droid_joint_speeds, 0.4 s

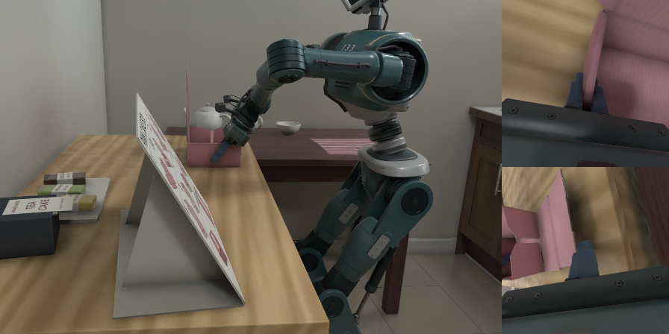R joints 78 88 -108 113 105 -17 16, 440 -338 18, 58 46 -67, -1 -82 -57, 0. L joints 96 20 -118 109 47 -67 107, 494 46 31, 59 -2 -80, 0 -100 3, 9. Torso joints 385. Base. Camera 552 1415 405, -12 -95 -28, -99 11 3

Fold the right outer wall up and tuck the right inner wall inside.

[0.22, -0.01, 0.27, 0.24, -0.54, -0.41, 0.81, 0.86, -0.01, -0.05, 0.00, -0.03, 0.03, -0.05, -0.02, 1.00, -0.001, 0.000, 0.000, 0.000]
